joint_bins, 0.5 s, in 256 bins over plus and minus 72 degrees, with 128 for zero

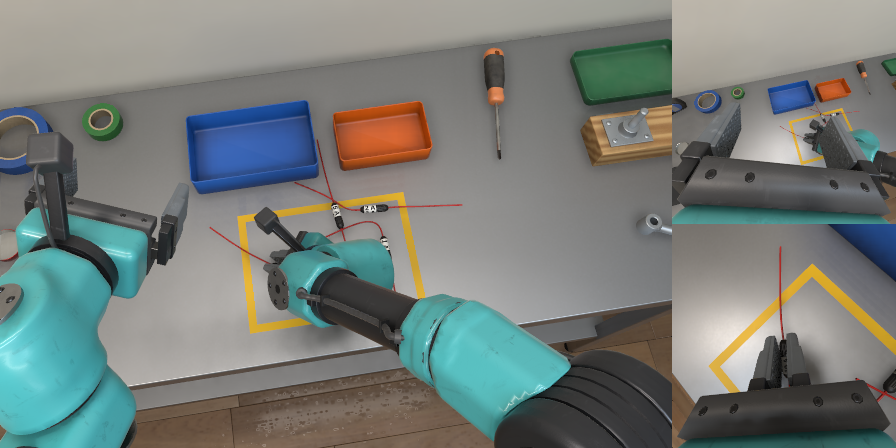R joints -24 55 91 18 9 129, 692 90 23, 37 51 -77, 81 -59 0, 11. L joints -9 12 113 -88 5 -122, 675 206 390, 81 -23 -53, -36 -92 -14, 94. Camera 422 49 910, 34 -6 -94, -17 -99 0

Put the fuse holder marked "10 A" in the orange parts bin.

126 117 125 126 142 130 0 128 128 128 128 128 128 255
